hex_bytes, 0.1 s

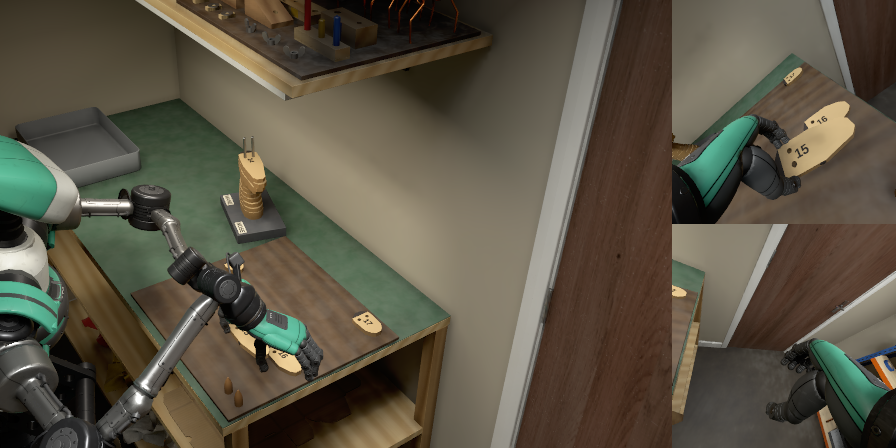R -56 970 995, 1 100 1, 100 -1 5, 61, tips 15 9 124, 21 85 126, 4 85 125, -12 86 122, -28 88 109. L -175 1161 1322, 3 100 1, -83 3 -56, 48, tips 15 -12 124, 24 -76 126, 7 -74 125, -10 -42 56, -22 -41 51. Base. Camera 1248, 2 56 83, 100 -3 0

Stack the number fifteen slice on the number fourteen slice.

8008008008008008005A78008008008008008008008008008008008008008008007007917968007FF810A7A800800800800800800800800800800800800800800800800800800
